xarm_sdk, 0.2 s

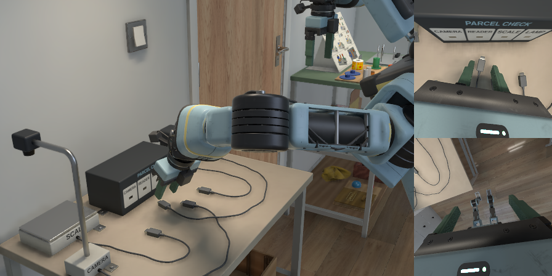R 423 -88 328, 0 0 -100, 0 -100 0, 110. L 590 402 51, 48 -7 -87, -13 -99 0, 38. Base. Camera -157 1154 628, 58 -72 -38, -78 -62 -2
right.set_servo_cartesian([423.2, -87.9, 328.4, -179.9, 0.0, -0.2])
right.set_gripper_position(850)
left.set_servo_cartesian([590.5, 402.1, 50.9, 180.0, -29.2, -7.7])
left.set_gripper_position(295)
base.move(0.0, 0.0, 0.0)

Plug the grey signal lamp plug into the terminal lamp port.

right.set_servo_cartesian([423.3, -88.1, 328.4, -179.9, 0.0, -0.2])
left.set_servo_cartesian([595.5, 404.8, 50.8, 180.0, -30.1, -7.8])
